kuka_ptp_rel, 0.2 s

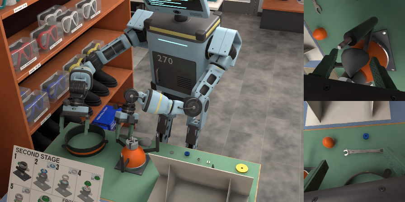R joints 72 31 -57 71 -124 63 11, 671 -217 195, 55 22 -81, 38 -93 0, 110. L joints 52 -7 -53 80 4 -97 119, 516 -44 126, 49 7 -87, -81 41 -42, 64. Torso joints 512. Base. Camera 1617 802 1259, -71 -44 -56, -52 85 -1

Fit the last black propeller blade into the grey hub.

R: PTP_REL {A1 -0.08, A2 -0.02, A3 -0.03, A4 -0.08, A5 0.02, A6 -0.06, A7 -0.04}
L: PTP_REL {A1 1.10, A2 0.24, A3 -0.42, A4 1.64, A5 1.24, A6 -2.12, A7 0.55}
